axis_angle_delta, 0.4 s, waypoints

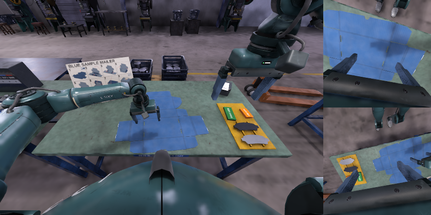R 355 -216 382, 0 0 -100, 0 100 0, 110. L 459 75 130, 1 -10 -99, -7 99 -10, 110. Base. Head 0 46. Camera 110 0 584, 70 0 -72, 0 -100 0

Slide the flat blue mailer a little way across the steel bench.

right position: 0.0 0.0 0.0
left position: 1.2 2.0 -0.2; rotation: 0.79 -0.38 -0.48 7.4
base: 0.0 0.0 0.0
head: 0.0 -0.1
